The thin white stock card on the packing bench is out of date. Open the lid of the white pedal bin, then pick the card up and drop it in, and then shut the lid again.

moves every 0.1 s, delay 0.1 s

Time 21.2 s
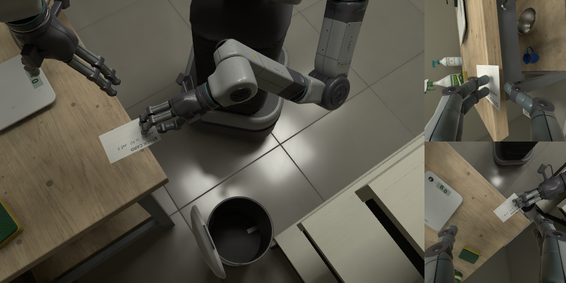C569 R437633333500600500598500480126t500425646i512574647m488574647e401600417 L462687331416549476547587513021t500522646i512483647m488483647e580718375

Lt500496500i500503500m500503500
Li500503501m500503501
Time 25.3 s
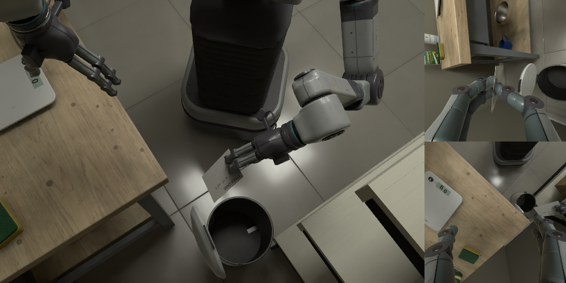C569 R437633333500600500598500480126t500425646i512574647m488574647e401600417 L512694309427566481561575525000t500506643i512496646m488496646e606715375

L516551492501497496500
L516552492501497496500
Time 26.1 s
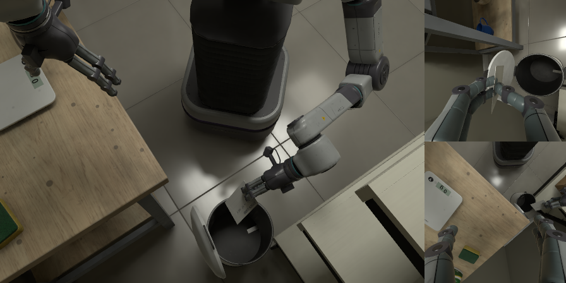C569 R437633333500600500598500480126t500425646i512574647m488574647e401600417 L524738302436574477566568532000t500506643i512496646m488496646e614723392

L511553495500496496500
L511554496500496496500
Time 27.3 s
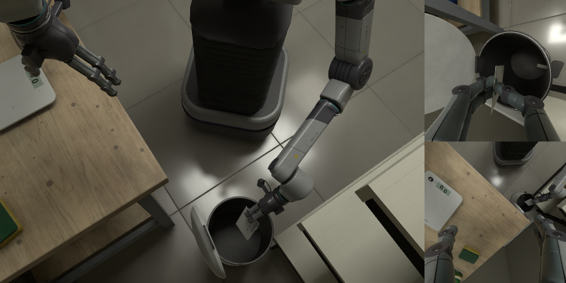C569 R437633333500600500598500480126t500425646i512574647m488574647e401600417 L532801296448580471570559539000t500506643i512496646m488496646e604728396

hold
L501498500
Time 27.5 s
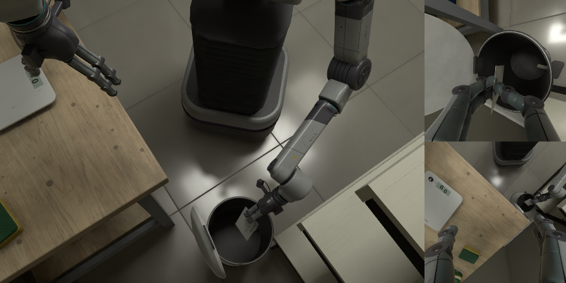C569 R437633333500600500598500480126t500425646i512574647m488574647e401600417 L532802296448580471570559539000t500506643i512496646m488496646e604728396

Lt500484492i500519488m500519489
L501497500t500495498i500507497m500507497
L500496501t500501500i500499500m500499500
L500495501t500501500i500499500m500499500
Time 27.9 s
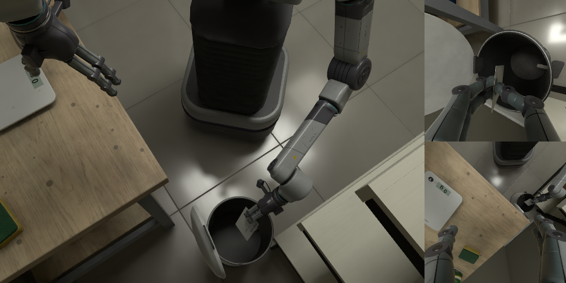C569 R437633333500600500598500480126t500425646i512574647m488574647e401600417 L532802296448581471570559539000t500507643i512496646m488495646e604728396

L500494500t500502500i500499500m500498500
L499489497i500498499m500498499
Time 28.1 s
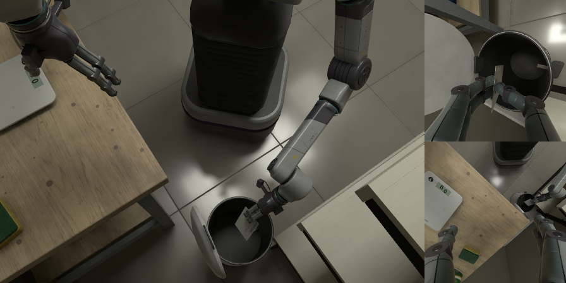C569 R437633333500600500598500480126t500425646i512574647m488574647e401600417 L532801296448581471570559539000t500508643i512494647m488494647e604728396

L496481494499501500500t500506500i500493499m500493499
L494466492498501500500t500515501i500486500m500486500
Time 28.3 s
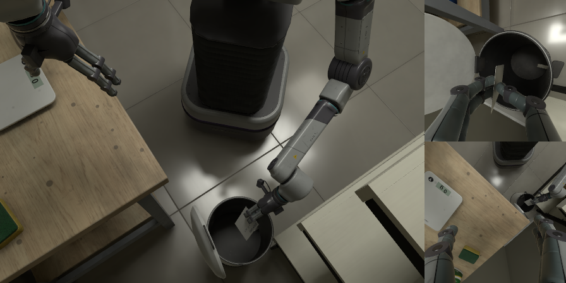C569 R437633333500600500598500480126t500425646i512574647m488574647e401600417 L532800296448580471570559539000t500509643i512493646m488493646e604728396

L493453491498501501500t500519502i500482501m500482501
L492444491497501501500t500521502i500480501m500480501
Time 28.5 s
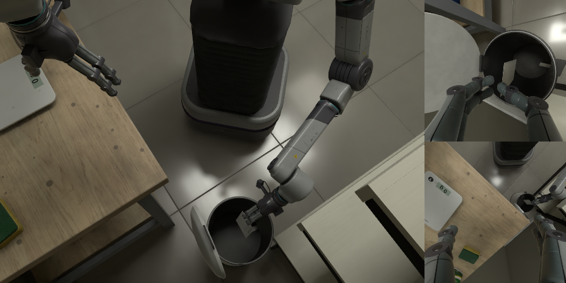C569 R437633333500600500598500480126t500425646i512574647m488574647e401600417 L530794294448580471571560538010t500515644i512488646m488487646e605728395

L490443492497501501500t500520501i500480500m500480500e499496491
L486443491497500501500t500520500i500480500m500481500
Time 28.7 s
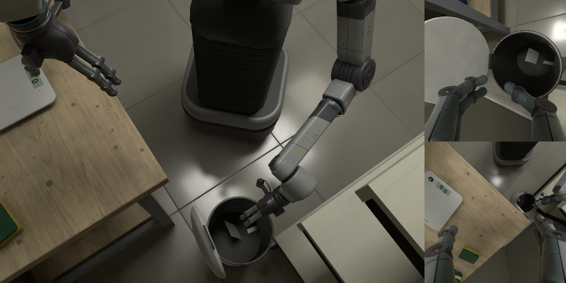C569 R437633333500600500598500480126t500425646i512574647m488574647e401600417 L529783292447579469570561536035t500528645i512476647m488476647e606727394

L481444488498500501500t500516500i500483500m500483500
L473450485498501501500t500509500m500489500
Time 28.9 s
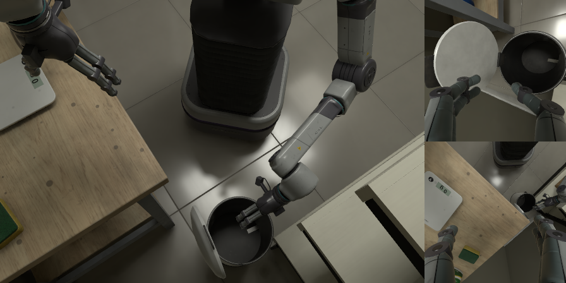C569 R437633333500600500598500480126t500425646i512574647m488574647e401600417 L526772290447578468570562535059t500540646i512464647m488464647e606726392

L466457483498501501500t500503500
L460474482
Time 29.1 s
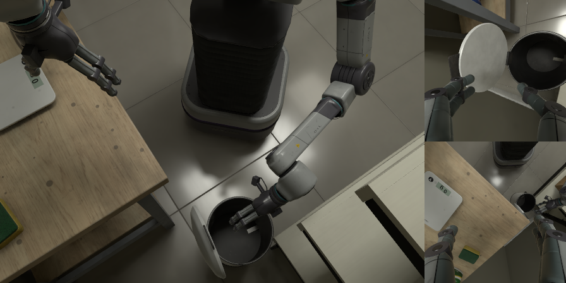C569 R437633333500600500598500480126t500425646i512574647m488574647e401600417 L521761287446577467570563534076t500548646i512455647m488455647e603724388

L459488481499500501500
L461502483
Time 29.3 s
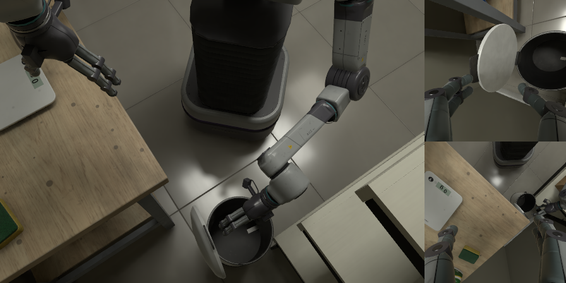C569 R437633333500600500598500480126t500425646i512574647m488574647e401600417 L513755283446577466570564533078t500548646i512454647m488454647e597723383

L468512486
L480521491
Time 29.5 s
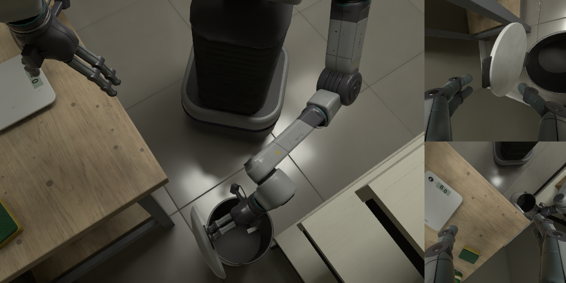C569 R437633333500600500598500480126t500425646i512574647m488574647e401600417 L505755279445576466569564532078t500548646i512453647m488453647e590721379

L491524496
L503520502
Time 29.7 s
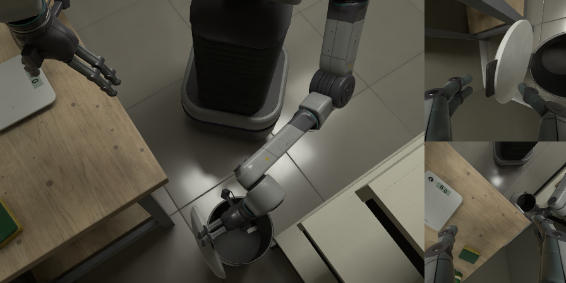C569 R437633333500600500598500480126t500425646i512574647m488574647e401600417 L500760277445577466570564532078t500548646i512453647m488453647e585720377

L508512505
L508506504
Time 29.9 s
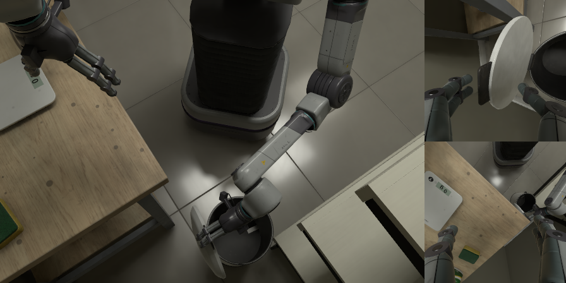C569 R437633333500600500598500480126t500425646i512574647m488574647e401600417 L499765277445576466570564532078t500548646i512453647m488453647e584720378

hold
L501498501
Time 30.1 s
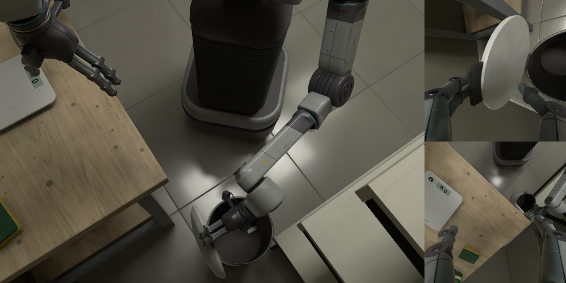C569 R437633333500600500598500480126t500425646i512574647m488574647e401600417 L501766277445576466569564532078t500548646i512453647m488453647e586721379

hold
L502498502
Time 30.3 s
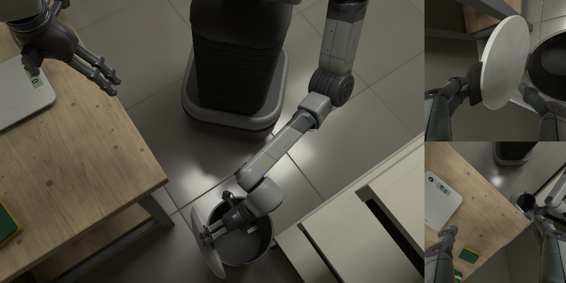C569 R437633333500600500598500480126t500425646i512574647m488574647e401600417 L501766277445576466569564532078t500548646i512453647m488453647e586721379

L508498505
L517498508
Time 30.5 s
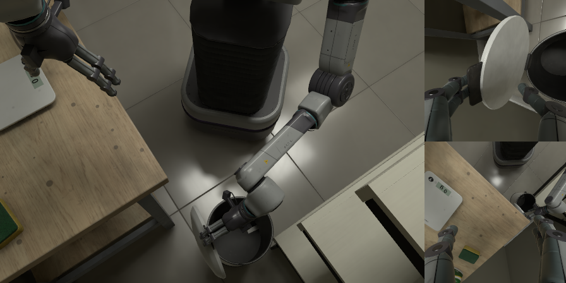C569 R437633333500600500598500480126t500425646i512574647m488574647e401600417 L502766278445576466569564532078t500548646i512453647m488453647e586721379

L530500514
L540502519
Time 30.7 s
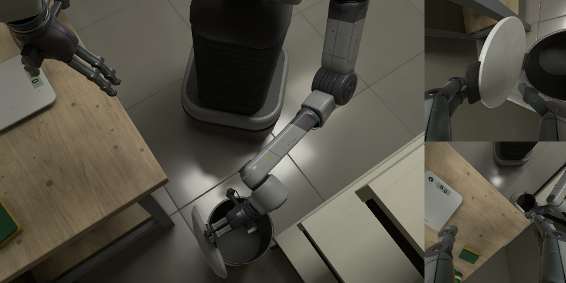C569 R437633333500600500598500480126t500425646i512574647m488574647e401600417 L506766279445576466569564532078t500548646i512453647m488453647e589722381

L545507522
L546509522499499500500
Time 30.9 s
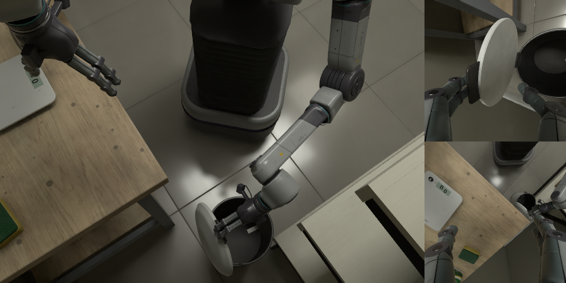C569 R437633333500600500598500480126t500425646i512574647m488574647e401600417 L514767284445576466569564532078t500548646i512453647m488453647e595724385

L541508520
L537507518
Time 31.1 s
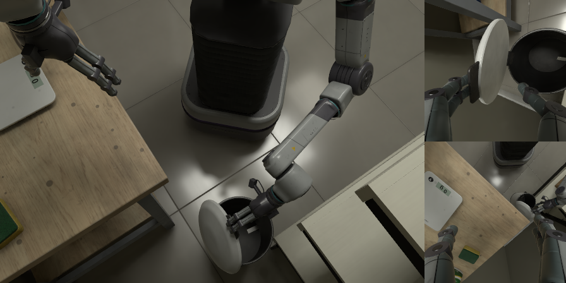C569 R437633333500600500598500480126t500425646i512574647m488574647e401600417 L524769288446576465569565532078t500548646i512453647m488453647e603725390

L531513514499500500500
L528524514499499501500
